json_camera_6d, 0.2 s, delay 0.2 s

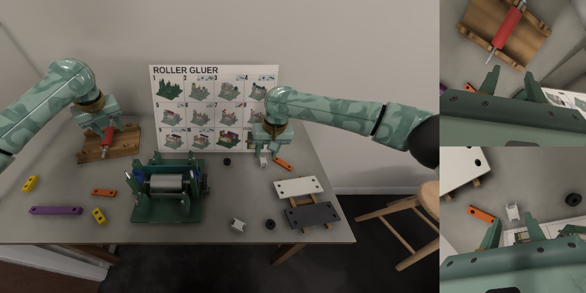R 154 25 617, 0 66 75, -100 0 0, 44. L -352 -50 595, -9 52 85, 83 -44 35, 47. Base. Head 0 49. Camera 535, 0 -66 -75
{"right": {"position": [0.154, 0.025, 0.617], "rotation": [-0.001, 0.753, -0.658, -1.000, 0.002, 0.003], "gripper": 0.044}, "left": {"position": [-0.352, -0.050, 0.595], "rotation": [-0.557, -0.734, 0.387, 0.825, -0.439, 0.355], "gripper": 0.047}, "base": [0.000, 0.000, 0.000], "head": [-0.002, 0.849]}

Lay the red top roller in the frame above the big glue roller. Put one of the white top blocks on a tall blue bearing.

{"right": {"position": [0.154, 0.025, 0.617], "rotation": [-0.001, 0.753, -0.658, -1.000, 0.002, 0.003], "gripper": 0.044}, "left": {"position": [-0.414, -0.067, 0.637], "rotation": [-0.274, -0.862, 0.426, 0.960, -0.218, 0.177], "gripper": 0.047}, "base": [0.000, 0.000, 0.000], "head": [-0.003, 0.849]}
